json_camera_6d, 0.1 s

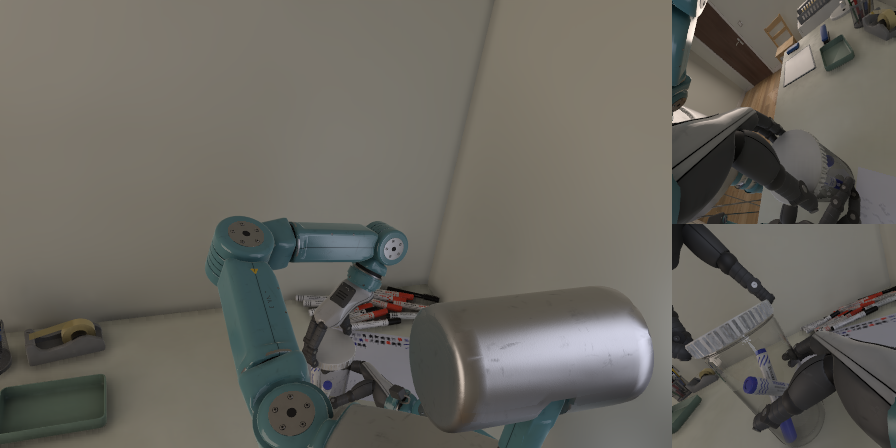R -18 316 1206, -98 16 12, 2 -53 85, 87, tips 16 -5 125, 21 99 126, 5 95 126. L -15 226 1145, -10 84 54, 67 -34 66, 90, tips 17 10 124, 22 -95 126, 3 -94 125. Camera 994, 11 -84 -54
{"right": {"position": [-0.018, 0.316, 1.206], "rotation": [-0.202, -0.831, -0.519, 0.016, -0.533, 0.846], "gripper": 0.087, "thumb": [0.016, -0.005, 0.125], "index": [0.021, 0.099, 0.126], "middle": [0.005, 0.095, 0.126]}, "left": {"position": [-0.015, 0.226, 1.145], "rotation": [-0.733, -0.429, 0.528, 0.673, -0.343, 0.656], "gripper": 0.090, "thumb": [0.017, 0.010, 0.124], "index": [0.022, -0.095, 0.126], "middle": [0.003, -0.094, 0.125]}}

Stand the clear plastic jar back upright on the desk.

{"right": {"position": [-0.018, 0.317, 1.206], "rotation": [-0.206, -0.826, -0.524, -0.003, -0.535, 0.845], "gripper": 0.072, "thumb": [0.012, 0.030, 0.126], "index": [0.021, 0.081, 0.129], "middle": [0.004, 0.085, 0.126]}, "left": {"position": [-0.015, 0.227, 1.145], "rotation": [-0.712, -0.433, 0.553, 0.695, -0.322, 0.643], "gripper": 0.075, "thumb": [0.009, -0.031, 0.126], "index": [0.020, -0.072, 0.127], "middle": [0.005, -0.077, 0.124]}}
